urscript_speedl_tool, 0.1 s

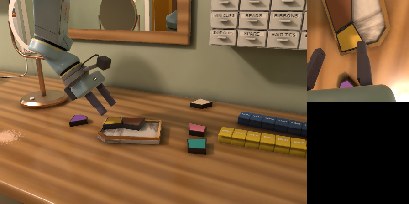R -129 243 638, 58 81 -12, -20 0 -98, 55. Camera 306, -1 33 94, 100 2 0

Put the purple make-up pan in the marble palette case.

speedl(in_tool([-0.036, -0.018, -0.048, -0.38, -0.16, 0.61]), a=5)
rq_move(61)
